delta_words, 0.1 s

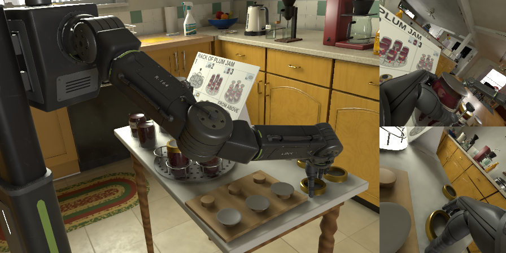R 301 518 770, 1 100 0, 33 0 95, 81, tips 13 -7 104, 18 86 105, 3 86 105, -11 86 102, -23 85 87. L -58 337 1129, 16 18 -97, -99 1 -16, 57, tips 13 -2 105, 18 -72 105, 3 -73 106, -11 -74 102, -23 -74 92. Base. Camera 532, -3 39 92, 100 7 0

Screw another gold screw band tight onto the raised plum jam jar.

R right 0 close 3t500503500i499498500m500497500r500498500l500500500 L up 1 close 15t499459495i500523497m500513498r501508500l501507501 B500500500
